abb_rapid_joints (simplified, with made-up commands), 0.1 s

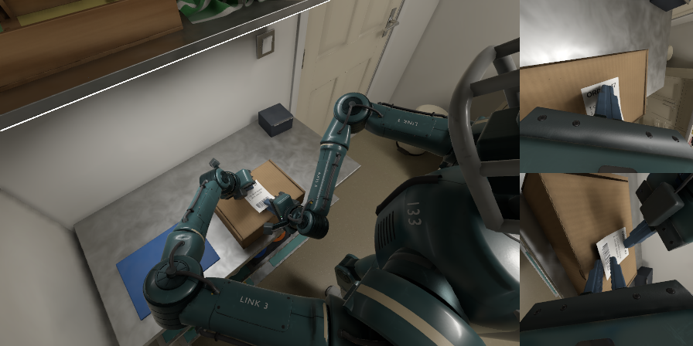R joints 87 -10 -118 103 39 -95 40, 415 75 106, 77 -8 -63, 63 -7 78, 14. L joints 87 35 -110 85 120 -42 8, 515 69 99, 4 -58 -81, -42 -75 52, 0. Torso joints 472. Base. Camera 166 344 788, 43 -40 -81, -70 -71 -2
T_ROB_R: MoveAbsJ [87.2,-9.9,-118.3,102.5,38.8,-94.5,39.8], v10, fine, tool0;
T_ROB_R: g_MoveTo 14.0;
T_ROB_L: MoveAbsJ [87.3,35.3,-109.9,85.1,120.0,-42.2,8.1], v10, fine, tool0;
T_ROB_L: g_MoveTo 0.0;
Set_torso [472.3];
Set_base [0.0,0.0,0.0];

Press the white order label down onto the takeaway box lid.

T_ROB_R: MoveAbsJ [88.3,-6.3,-112.4,106.6,45.6,-93.8,36.2], v300, fine, tool0;
T_ROB_L: MoveAbsJ [87.2,35.2,-110.0,85.0,119.8,-42.0,8.2], v20, fine, tool0;
Set_base [0.0,0.1,0.0];
